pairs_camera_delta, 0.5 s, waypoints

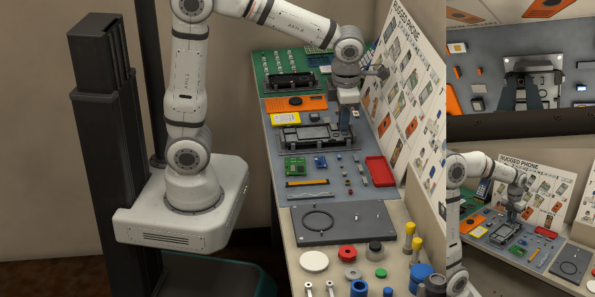R 301 -64 1693, 6 79 61, 5 61 -79, 13. Camera 930, -6 -84 -55

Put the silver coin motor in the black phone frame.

position x=-6 y=+9 z=-41 grip=+1
